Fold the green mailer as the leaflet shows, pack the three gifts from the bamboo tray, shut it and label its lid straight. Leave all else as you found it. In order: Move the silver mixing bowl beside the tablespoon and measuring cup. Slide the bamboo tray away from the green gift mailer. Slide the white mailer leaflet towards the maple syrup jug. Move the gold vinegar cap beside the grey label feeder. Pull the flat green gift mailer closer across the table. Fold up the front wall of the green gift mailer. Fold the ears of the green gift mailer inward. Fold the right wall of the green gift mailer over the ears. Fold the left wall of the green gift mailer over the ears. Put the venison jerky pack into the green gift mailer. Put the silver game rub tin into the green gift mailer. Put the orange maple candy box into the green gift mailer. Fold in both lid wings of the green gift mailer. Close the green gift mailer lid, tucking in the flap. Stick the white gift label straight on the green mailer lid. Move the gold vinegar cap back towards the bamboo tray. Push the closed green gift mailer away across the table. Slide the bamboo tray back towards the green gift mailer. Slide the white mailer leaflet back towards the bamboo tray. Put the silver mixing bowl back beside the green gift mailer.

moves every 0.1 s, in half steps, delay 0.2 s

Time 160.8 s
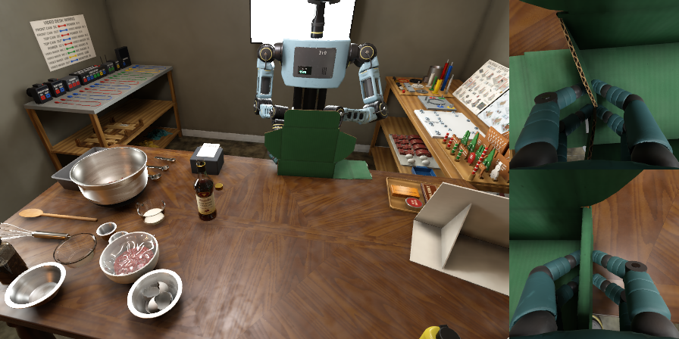C535 R523666505493576435401500511004t519483629i519503628m481503628r481482628e510644611 L578668502494594466402501520000t520502628i519490629m481493628r481506628e644633561

hold
Rt500506498i500489494
Rm500489495r500502500
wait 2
R507522496t500510497i500484491m500484491r500509497
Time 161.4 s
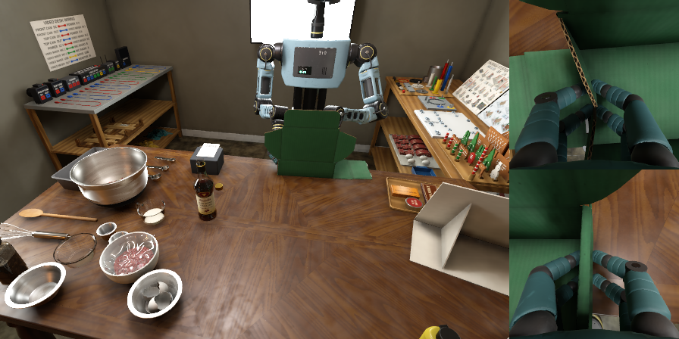C535 R523666505494577436401500510004t519483629i519503628m481503628r481482628e511644611 L578668502494594466402501520000t520502628i519490629m481493628r481506628e644633561

R507524496t500511496i500483490m500483490r500510496
R507526496
Ri500483490
R507528496
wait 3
L503518500
L503512500
L503510500
hold
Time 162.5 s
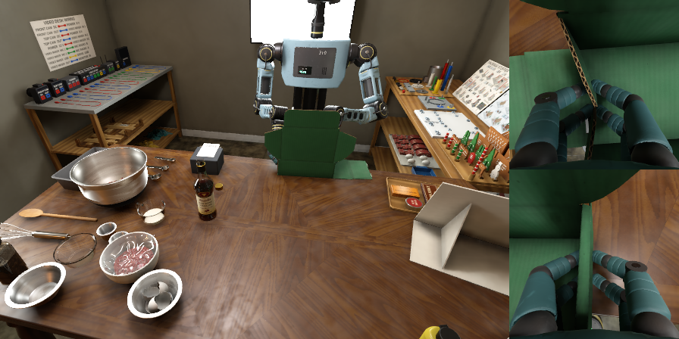C535 R523667505494577436400501510003t519483629i519503628m481503628r481482628e510644611 L578668502494594466402501520000t520502628i519490629m481494628r481506628e644633561

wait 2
Rt499509497i500485492m500486492r500507498
R509528498t499507498i500488494m500489494r500503499
Rt499505499i500491496m500491496r500501500
R509530498t500504500i500493497m500493497r500499501
Rt500503500i500494498m500494498r500498501
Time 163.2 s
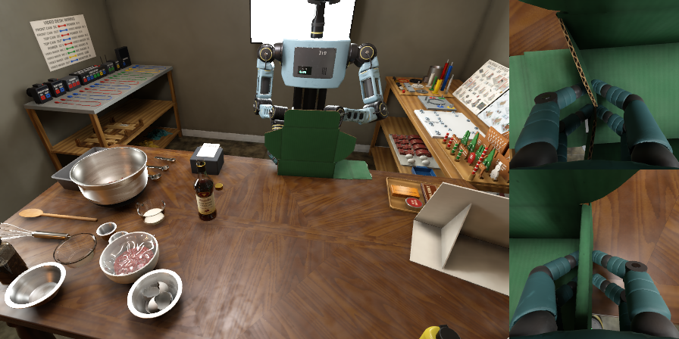C535 R523667505494577436400501510004t519483629i519503628m481503628r481482628e510644611 L578668502493594466402500520000t520502628i519490629m481494628r481506628e644633561

Ri500495498m500495498r500497501
Rt500503499m500496498
R507528496t500502499i500495498r500496501
Ri500496498m500496498r500495501
hold
Ri500496499m500497499
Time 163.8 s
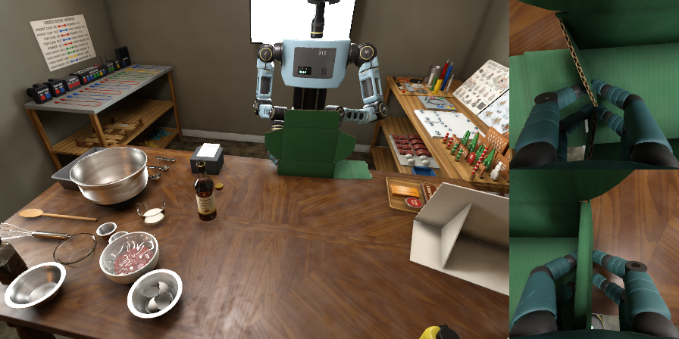C535 R523667505495578437400502509006t519482629i519503628m481503628r481481628e510644611 L578668502493594466402500520000t520502628i519490629m481494628r481506628e644633561

hold
Rt500502500r500495502
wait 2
R509516498t500501499i500498499m500498499r500497501
R509506498t500500499i500500499m500501500r500501500
R507492496t500498500i500502500m500502500r500498500
R505480496t500497500i500503500m500503500r500496500
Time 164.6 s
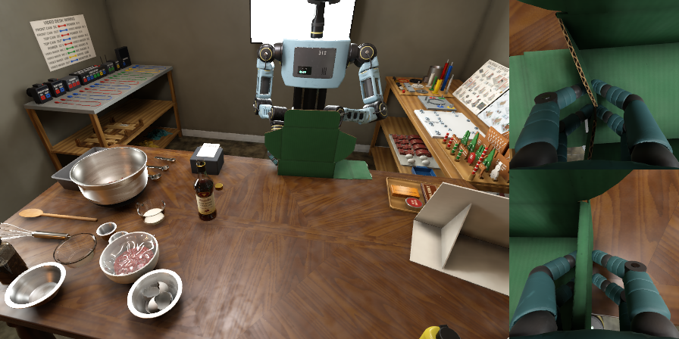C535 R523667505496578437400502509006t519481630i519504629m481504628r481481628e510644611 L578668502493594466402500520000t520502628i519490629m481494628r481506628e644633561

R506478495r500497500
R507480496
R509486498
R509490498t500503500
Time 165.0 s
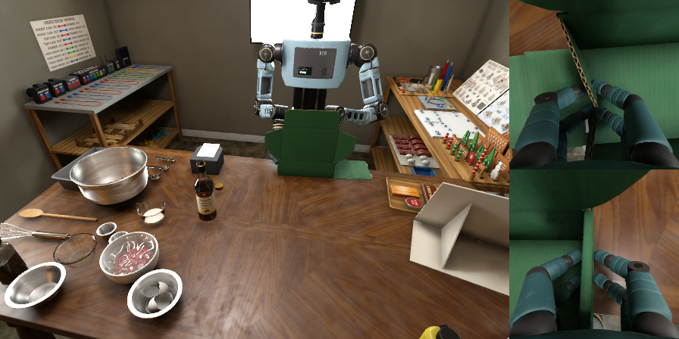C535 R524665504494577437400501510013t519478629i519508629m481508629r481476628e511644610 L579668502493594466402500520000t520502628i519490629m481494628r481506628e644633561

hold
R507496499t500503500
Rr500502500
Rt500502500i500497499m500497499
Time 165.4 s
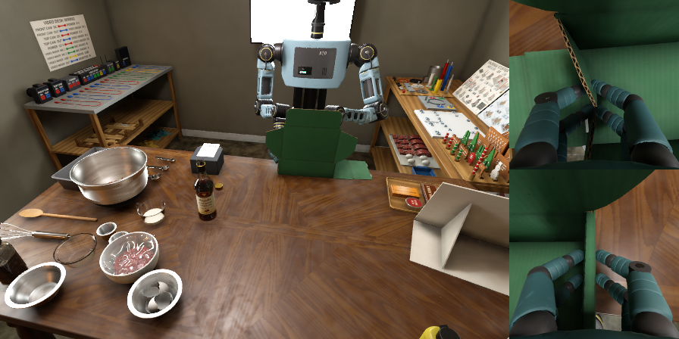C535 R525664504493577436401500511013t519480630i519509630m481509629r481476628e512644610 L578668502493594466402500520000t520502628i519490629m481494628r481506628e644633561

Rm500496498r500501500
Rt500502500i500496498
Ri500496499m500497499r500501502
Rt500510497i500485493m500485494r500514498
R504502499t500518493i500474485m500475486r500526491
Rt500519491i500471481m500471482r500529487
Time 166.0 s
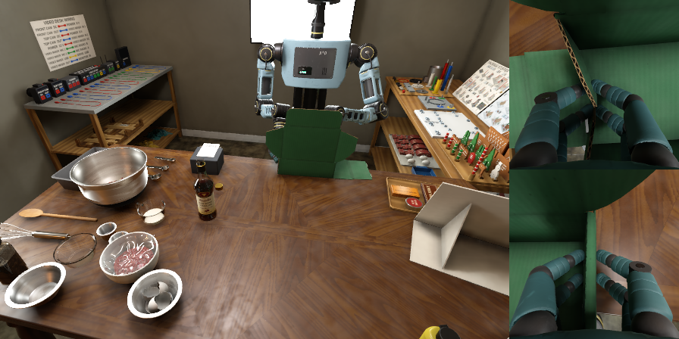C535 R525663504493577436401500511012t519481630i519509630m481510629r481477629e512644610 L578668502493594466402500520000t520502628i519490629m481494628r481506628e644633561

Rt500515493i500474483m500475483r500521490
Rm500475483r500520490
R508500501
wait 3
R508504501t500511495i500479487m500479487r500516493
R508508501t500509496i500482489m500482489r500512494
R508514501t500508497i500484491m500484491r500510496
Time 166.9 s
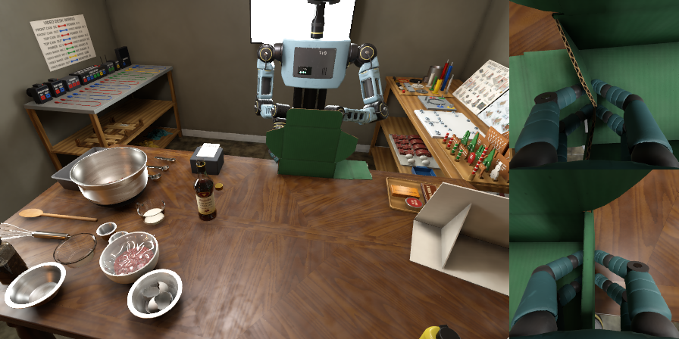C535 R525664504493577436401500511003t519486628i519505628m481506628r481486628e512644610 L578668502493594466402500520000t521502628i519490629m481493628r481506628e645633561

R507516499t500507497i500485492m500486492r500509496
R507514499t500506498i500486493m500487493r500508497
R508514501t500505498i500487493r500507497
R507516499i500487494m500487494r500506498
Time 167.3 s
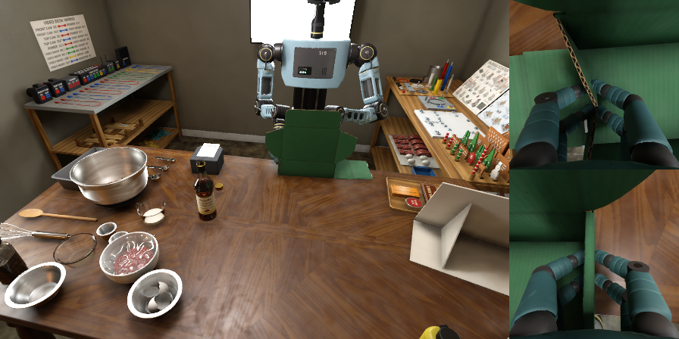C535 R525665504493577436401500511004t519486628i519506629m481506628r481486628e512644610 L579668502494594466402500520000t521502628i519490629m481493628r481506628e645633561

Rt500504499m500488494
hold
Ri500488494m500489494r500506498
hold
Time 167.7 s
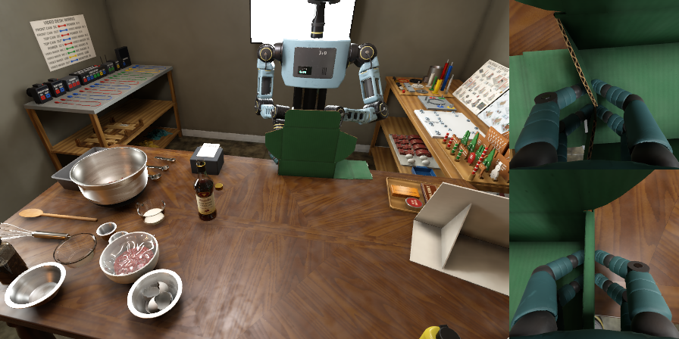C535 R525665504493576436401500511004t519486629i519506629m481506628r481485628e512644610 L579668502494594466402500520000t521502628i519490629m481493628r481506628e644633561

Rm500489495
Rr500505498
R507516499
R507522499
R507524499
R507526499
R507526499
hold
R507526499
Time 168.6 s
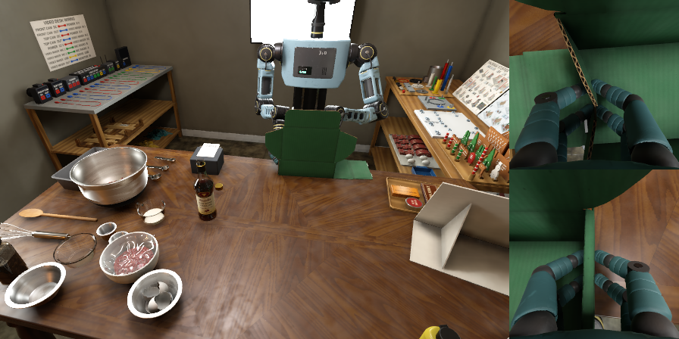C535 R525666504493577436401500511004t519486629i519506629m481506628r481485628e512644610 L579668502494594466402500520000t521502628i519490629m481493628r481506628e644633561

hold
R507526499
R507526499
Rm500489495
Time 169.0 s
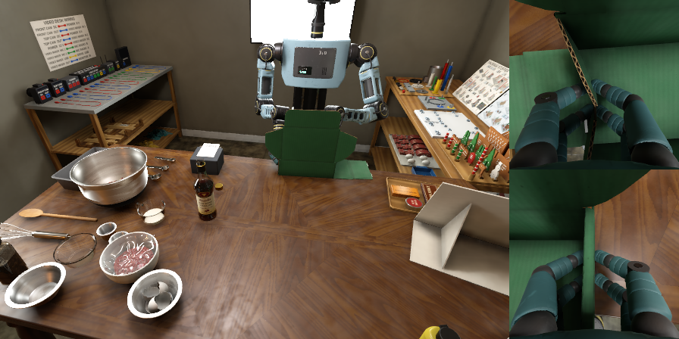C535 R525666504494577437401500510005t519486629i519506629m481506628r481485628e512644610 L579668502494594466402500520000t521502628i519490629m481493628r481506628e644633561

hold
hold
Rt500511495i500479487m500480488r500515493
R504526499t500519490i500469477m500470478r500527485
Rm500469478
Ri500469477m500470478r500527485
R503524500
R502524499
Rt499519490
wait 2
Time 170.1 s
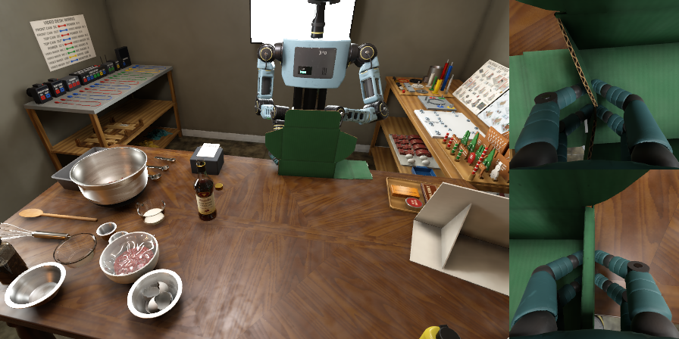C535 R525667504494578438401501510003t519487628i519506628m481505628r481486627e512644610 L579668502493594466402500520000t521502628i519490629m481494628r481506628e644633561

R502526499t500514494i500475484m500476484r500520490
Rt500510496i500480489m500481489r500514494 Lt497477486i500536476
R502528499t500507497i500484491m500485492r500510496
Rt500505499i500487494m500488494r500507498
Rt500504499i500489495m500490495r500505498
R502528499t500503499i500491496m500492496r500503499
R502530499t500503499i500492496m500493497r500502499
Rt500502500i500493497r500502500
R502528499m500494498r500501500
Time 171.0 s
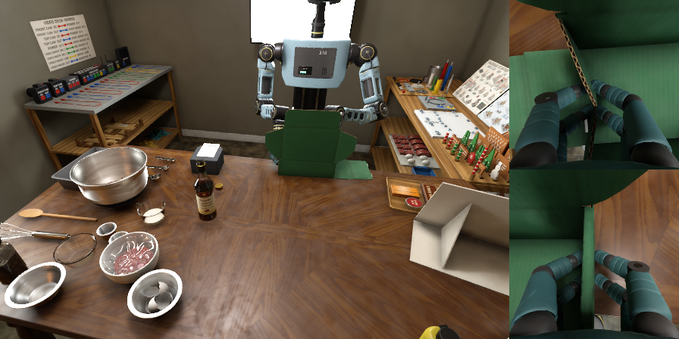C535 R525667504494578438401501510005t519485629i519506628m481506628r481485628e512644610 L579668502493594466402500520000t520502629i519489629m481493628r481506628e644633561

Rt500502500m500495498
Ri500494498
Rr500501500
R503526497t500502499
Ri500495498
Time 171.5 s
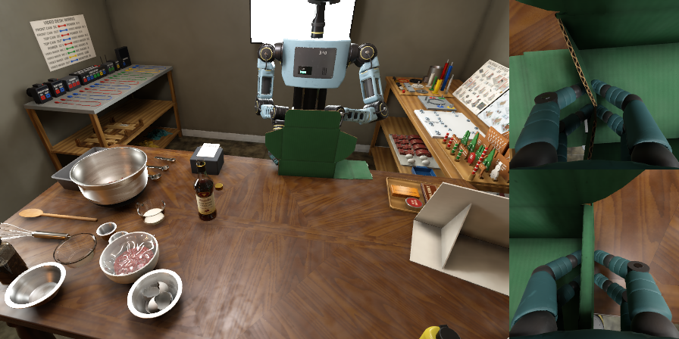C535 R525667504495579439400501510006t519484630i519506629m481506628r481484629e512644609 L579668502493594466402500520000t520502629i519489629m481493628r481506628e644633561

hold
R503520497m500496498 L500510500
R502512496 L500506500
R502504493 L500502500t499477484i500537474m500530478
R501496492 L500498500
R501488492 L500496500
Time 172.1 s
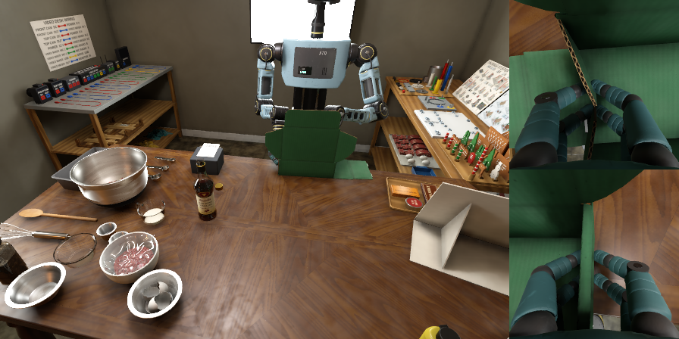C535 R524667504495579439400501509006t519484629i519506629m481506628r481483629e512644610 L579668502494594466402500520000t520502629i519489629m481493628r481506628e644633561

R501482492 L500496500
R499480496i500496498
R500484500t500506499i500494498m500494498r500504499
hold
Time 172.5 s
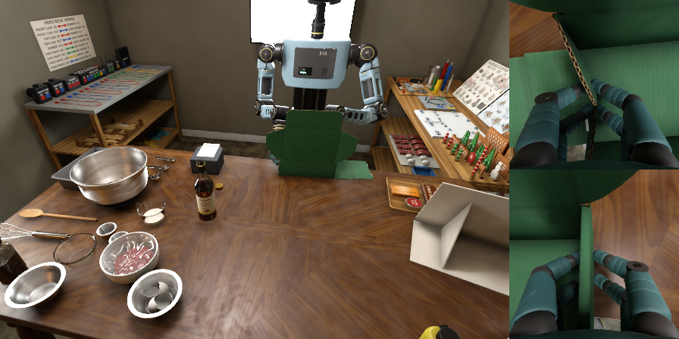C535 R524665503494578437400501510006t519483630i519505629m481506628r481483629e512644609 L579667501494594467402500520000t520502629i519489629m481493628r481506628e644633561

hold
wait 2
R501506502
R501514502
R503518503
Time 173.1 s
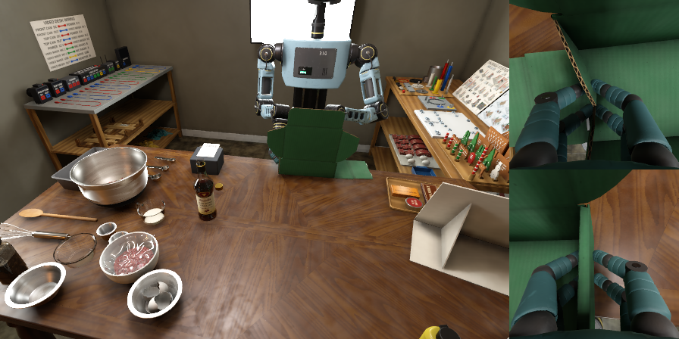C535 R524664503494577437400500510005t519483630i519505629m481506629r481484629e512644609 L579667501493594467402500520000t521502629i519489629m481493628r481506628e644633561

R503518503
R503516503
R503516500
R503518500
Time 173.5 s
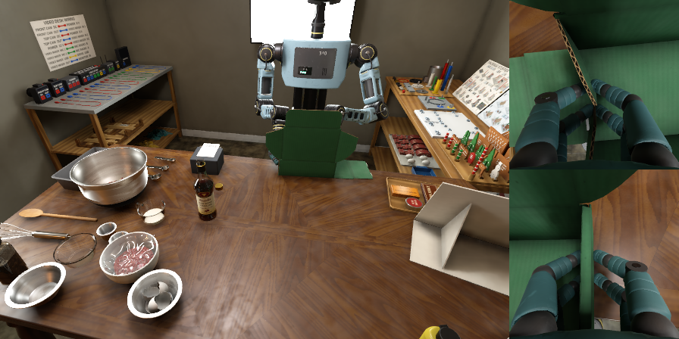C535 R524666503494577436400500510005t519484630i519505629m481506629r481484629e512644610 L579667502494594467402500520000t520502629i519489629m481493628r481506628e644633561

R503522500
hold
hold
Lt498477484m500530479r500471480
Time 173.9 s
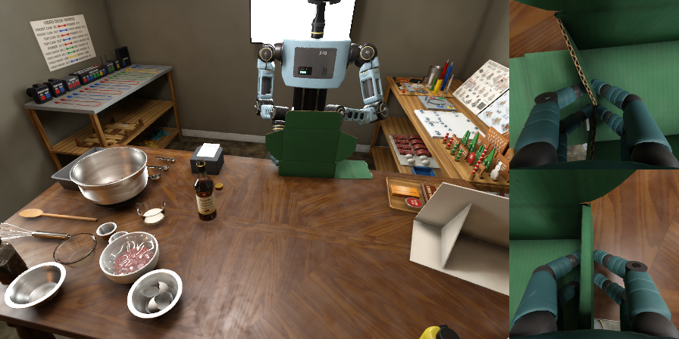C535 R524666503495578437400501509005t519484630i519505629m481505629r481484629e512644610 L579667502494594467402500520000t520502629i519489629m481493628r481506628e644632561

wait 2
R503512503t500502499i500497498m500497498r500502499
R503504503t499500500i500499500m500499500r500499500
R503498503t500498500i500502500m500502500r500498500
R504494502t500496500i500504500m500504500r500496500
R507492502t500489500i500518501m500518501r500489501
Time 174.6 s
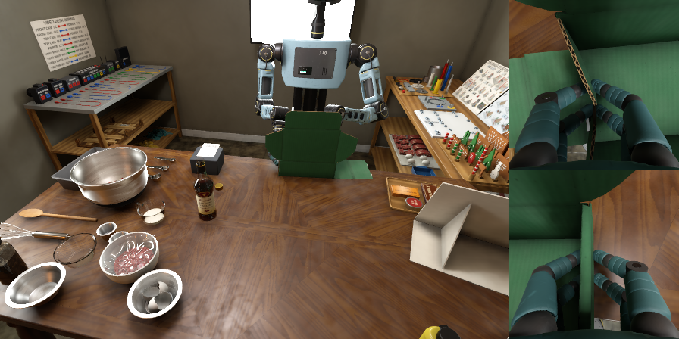C535 R524667503495578438400501509006t519483630i519506629m481506629r481483629e512644609 L579667502494594467402500520000t520502629i519489629m481494628r481506628e644633561

R508492501t500485500i500523501m500522501r500484501
R511492501t500491500i500518501m500518501r500483501
R511492501t500498501m500510501r500486501
R511492501r500491500
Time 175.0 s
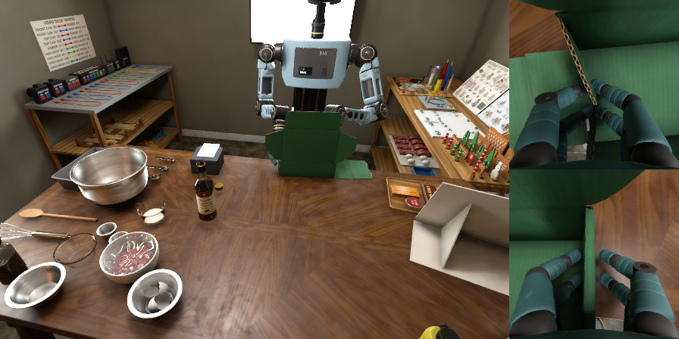C535 R525665503494577437400501510036t519471630i519523631m481523630r481470630e513644610 L579667502494594467402500520000t520502629i519489629m481494628r481506628e644633561

R511492501
Rr500499500
Rr500502500
R501498502r500504500
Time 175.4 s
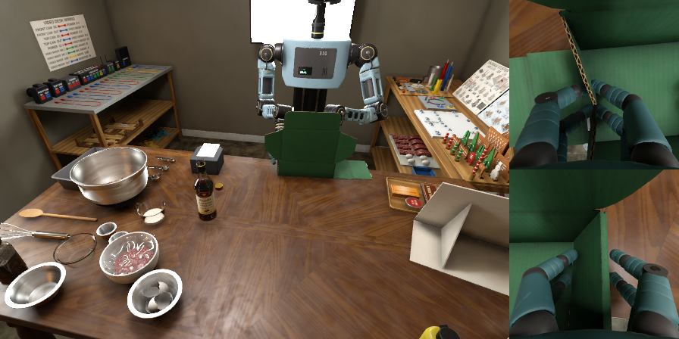C535 R527664503494577436401500510041t519471631i519528631m481529631r481459631e514644609 L579667502493594467402500520000t520502629i519489629m481494628r481506628e644633561

Rr500505500
Rr500506500
Rr500507500
Rr500507500
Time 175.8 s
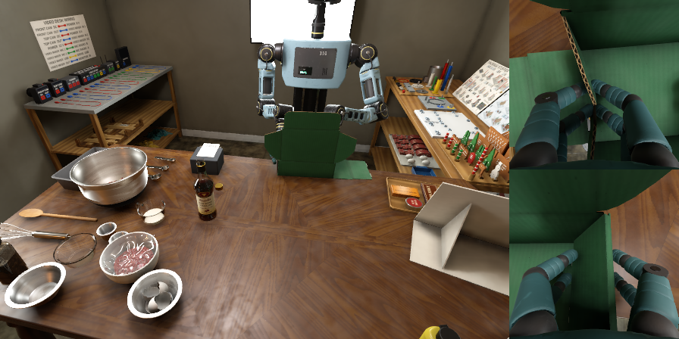C535 R527664503493577436401500510041t519471631i519528631m481529631r481460631e514644609 L579667502493594467402500520000t520502629i519489629m481494628r481506628e644633561

Rr500507500
Rr500507500
hold
Rr500505500
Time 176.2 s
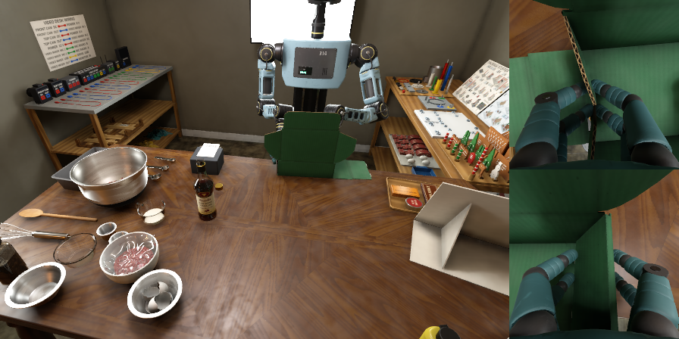C535 R527664503493577436401500511041t519471631i519528631m481529631r481464631e514644609 L579667502493594467402500520000t520502629i519489629m481494628r481506628e644633561

hold
R498498504
R498498507
R496498508
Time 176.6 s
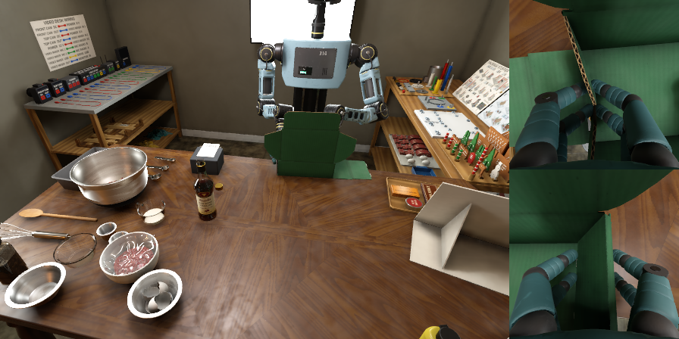C535 R527664503493577436401500511041t519471631i519528631m481529631r481467631e514644609 L579667502493594467402500520000t520502629i519489629m481494628r481506628e644633561

Rr500502500
hold
Rr500501500
hold
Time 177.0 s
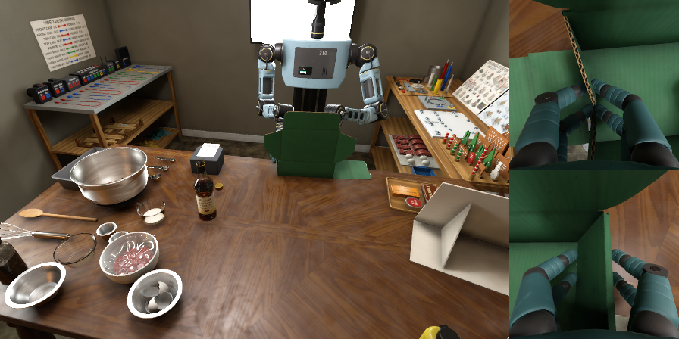C535 R527664503493577436401500511041t519471631i519528631m481529631r481468631e514644610 L579667502493594467402500520000t520502629i519489629m481494628r481506628e644633561

Rr500501500
Rt500503500i500498500m500498500r500502500 Lt498476483i500538473m500529480
Rt500506500i500496500m500495500r500501500
R494500502
R491500502t500506499i500496500m500495500e489498499
R488500502t500505499i500496500m500495500
R488498502t500503500i500496500m500495500r500501500
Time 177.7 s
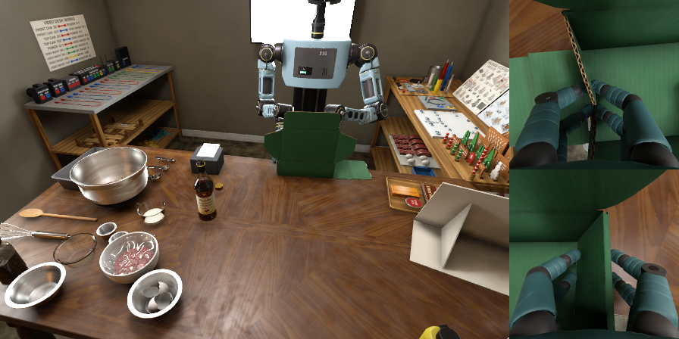C535 R527664503493577436401500511034t519476631i519526631m481525631r481467631e514644610 L579667502493594467402500520000t520502629i519489629m481494628r481506628e644633561

R488498502500502500500i500496500
R491502502t500503499i500495499m500495499r500507499
R494508502t500507498i500492498m500492497r500512498
R496514501
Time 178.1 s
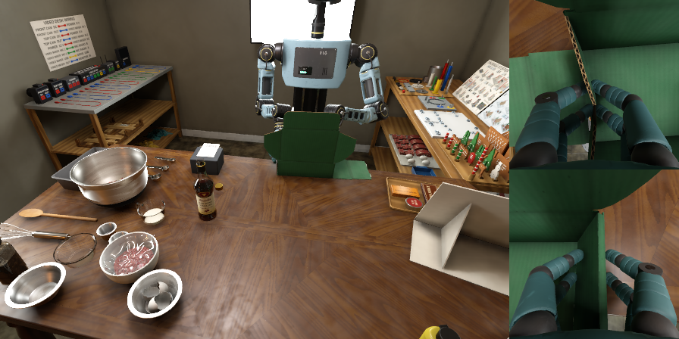C535 R526664504493577436401500511027t519479631i519521631m481520631r481467631e513644610 L579667502493594467402500520000t520502629i519489629m481494628r481506628e644632561

R497518503t500508498i500492498m500492498r500510498
R497516503r500507498
Rt500504499i500496499m500496499r500504499
Rt500504499i500496499m500495499r500503499
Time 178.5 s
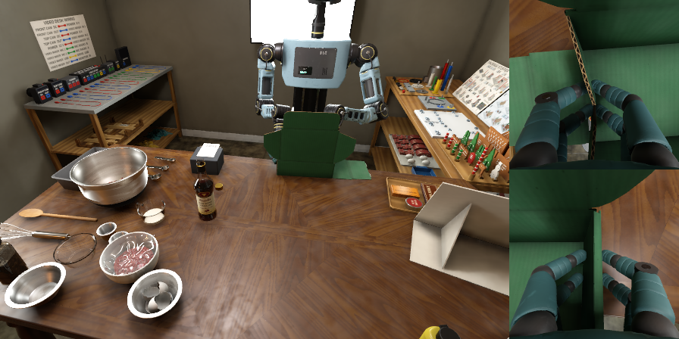C535 R525665504493577436401500511014t519484630i519514629m481514629r481477630e513644611 L579667502493594467402500520000t520502629i519489629m481494628r481506628e644632561

Rt500503500i500498500m500497500r500500501
Rt500501500i500499500m500498500r500498501
Rt500500501i500500501m500499500r500497501
Rt500499501i500501501m500501500r500496501
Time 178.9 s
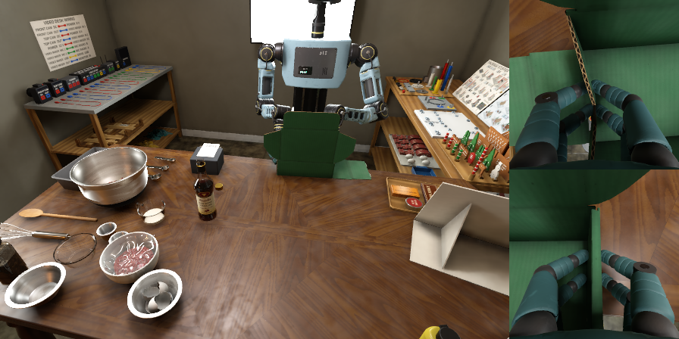C535 R525666504492578437401500512010t519487630i519513629m481513629r481481629e513644610 L579667502493594467402500520000t519502629i519489629m481494628r481506628e644632561

Rt500499501i500502501r500496501
Rm500501500r500496501
Ri500502500
Ri500502500m500501500
